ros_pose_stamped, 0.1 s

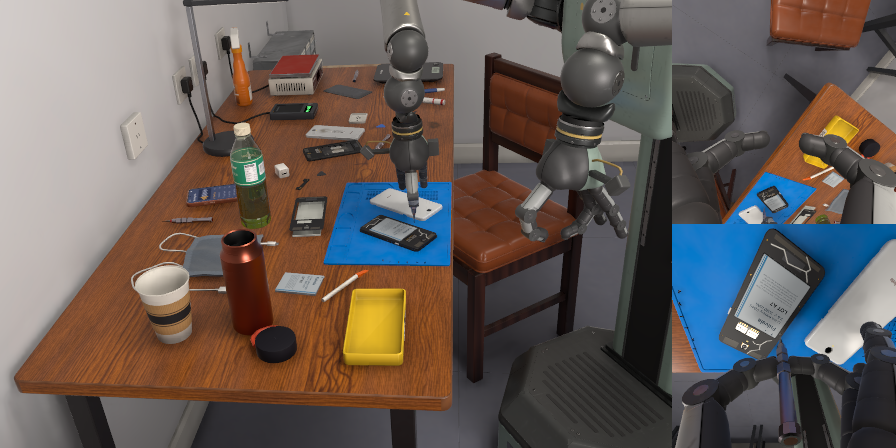R 458 -164 67, -5 2 -100, -46 -89 0, 5, tips 0 -13 129, 23 81 144, 0 10 131, -23 81 144. L 473 287 217, 18 1 -98, 98 -2 18, 26, tips 0 23 129, 23 -102 129, 0 -21 131, -23 -102 129. Base. Camera 1066 996 770, -30 -81 -49, -92 39 -8
right_pose: {position: {x: 0.4579, y: -0.1636, z: 0.0672}, orientation: {x: -0.972, y: 0.234, z: 0.026, w: 0.004}}
right_gripper: {position: 0.0050}
right_thumb: {thumb_x: 0.0000, thumb_y: -0.0128, thumb_z: 0.1289}
right_index: {index_x: 0.0230, index_y: 0.0810, index_z: 0.1443}
right_middle: {middle_x: 0.0000, middle_y: 0.0099, middle_z: 0.1307}
right_ring: {ring_x: -0.0230, ring_y: 0.0810, ring_z: 0.1443}
left_pose: {position: {x: 0.4731, y: 0.2870, z: 0.2170}, orientation: {x: 0.711, y: 0.698, z: 0.069, w: 0.062}}
left_gripper: {position: 0.0261}
left_thumb: {thumb_x: 0.0000, thumb_y: 0.0231, thumb_z: 0.1291}
left_index: {index_x: 0.0230, index_y: -0.1024, index_z: 0.1291}
left_middle: {middle_x: 0.0000, middle_y: -0.0207, middle_z: 0.1311}
left_ring: {ring_x: -0.0230, ring_y: -0.1023, ring_z: 0.1293}
base: {forward: 0.0000, left: 0.0000, turn_left: 0.000}

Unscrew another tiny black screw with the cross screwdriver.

right_pose: {position: {x: 0.4567, y: -0.1612, z: 0.0666}, orientation: {x: -0.878, y: 0.478, z: 0.024, w: 0.010}}
right_gripper: {position: 0.0000}
right_thumb: {thumb_x: 0.0000, thumb_y: 0.0081, thumb_z: 0.1119}
right_index: {index_x: 0.0230, index_y: 0.0815, index_z: 0.1439}
right_middle: {middle_x: 0.0000, middle_y: -0.0232, middle_z: 0.0996}
right_ring: {ring_x: -0.0230, ring_y: 0.0815, ring_z: 0.1439}
left_pose: {position: {x: 0.4733, y: 0.2871, z: 0.2171}, orientation: {x: 0.711, y: 0.698, z: 0.069, w: 0.062}}
left_gripper: {position: 0.0265}
left_thumb: {thumb_x: 0.0000, thumb_y: 0.0236, thumb_z: 0.1292}
left_index: {index_x: 0.0230, index_y: -0.1021, index_z: 0.1291}
left_middle: {middle_x: 0.0000, middle_y: -0.0209, middle_z: 0.1310}
